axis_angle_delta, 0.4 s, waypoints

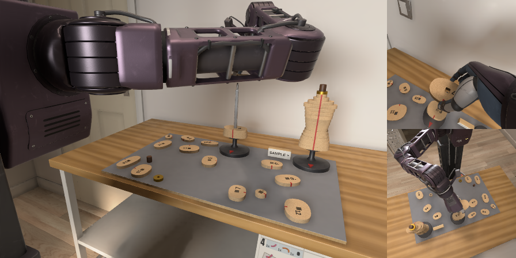R 590 -242 291, 1 38 -93, 100 -4 -1, 33, tips 13 7 105, 13 67 106, 5 38 53, -9 35 47, -18 35 43. Base. Camera -207 -422 360, 87 37 -31, 39 -92 -1

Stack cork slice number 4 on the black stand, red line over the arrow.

position: 1.0 -0.3 -12.5; rotation: -0.12 -0.14 -0.98 2.8; gripper: 1.8; thumb: 0.0 1.5 -0.1; index: 0.1 -1.4 -0.2; middle: 0.0 -0.1 0.1; ring: 0.0 0.0 0.0; little: 0.0 0.0 0.0
base: 0.0 0.0 0.0
